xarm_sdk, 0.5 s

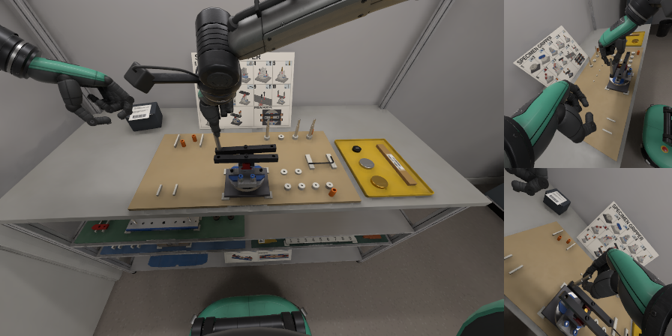R 495 66 211, 6 0 -100, 96 26 6, 0, tips 13 39 124, 17 55 125, 6 45 63, -10 43 56, -22 42 51. L 478 271 248, -24 -24 -94, -70 71 0, 4, tips 18 -33 106, 18 -61 108, 6 -43 74, -10 -40 66, -22 -39 60. Base. Head -3 40. Camera 144 -5 458, 67 -4 -74, -5 -100 1
right.set_servo_cartesian([495.3, 65.9, 211.4, 176.6, 0.6, 104.9])
right.set_gripper_position(0)
right.move_thumb(13.0, 38.8, 123.5)
right.move_index(16.9, 55.4, 125.4)
right.move_middle(6.3, 44.9, 62.9)
right.move_ring(-10.1, 42.9, 56.0)
right.move_little(-22.1, 41.6, 50.7)
left.set_servo_cartesian([478.3, 271.4, 248.3, 179.9, -19.8, -135.4])
left.set_gripper_position(39)
left.move_thumb(17.9, -32.9, 106.3)
left.move_index(17.9, -61.2, 107.9)
left.move_middle(6.4, -43.3, 74.4)
left.move_ring(-10.2, -40.4, 66.0)
left.move_little(-21.6, -38.7, 59.9)
base.move(0.0, 0.0, 0.0)
head.move(-3.0, 39.8)

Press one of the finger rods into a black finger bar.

right.set_servo_cartesian([497.3, 66.7, 210.4, 176.6, 0.6, 104.9])
right.move_thumb(16.8, 59.8, 115.6)
right.move_index(19.9, 32.7, 114.7)
right.move_middle(6.3, 45.0, 62.8)
right.move_ring(-10.2, 43.1, 55.9)
right.move_little(-21.8, 41.5, 50.6)
left.set_servo_cartesian([480.0, 271.9, 247.8, 179.8, -19.9, -135.4])
left.set_gripper_position(40)
left.move_thumb(18.3, -32.8, 106.3)
left.move_index(17.7, -61.7, 107.7)
left.move_middle(6.4, -43.4, 74.6)
left.move_ring(-10.2, -40.4, 65.6)
left.move_little(-21.4, -38.6, 59.9)
